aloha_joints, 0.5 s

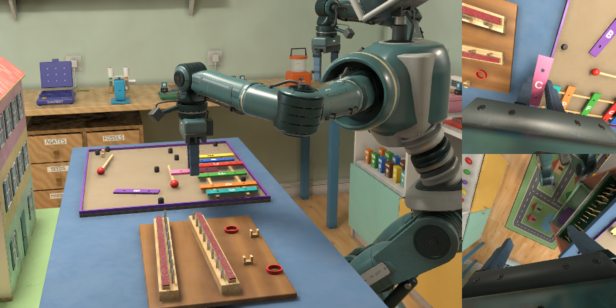R joints 138 59 -110 121 -59 97 -121, 339 -241 228, 0 0 -100, 0 100 0, 110. L joints 72 96 -64 111 -86 96 60, 332 480 106, 1 0 -100, 70 -72 1, 25. Torso joints 248. Base. Camera -480 1554 505, 53 -80 -26, -84 -55 -2
[1.251, 1.680, -1.111, 1.934, -1.493, 1.682, 1.039, 0.23, 2.400, 1.038, -1.913, 2.103, -1.028, 1.701, -2.112, 1.00, 0.248, 0.000, 0.000, 0.000]

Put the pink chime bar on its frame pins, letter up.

[1.254, 1.842, -1.208, 1.711, -1.487, 1.603, 0.659, 0.00, 2.401, 1.036, -1.912, 2.102, -1.027, 1.703, -2.112, 1.00, 0.248, 0.000, 0.000, 0.000]
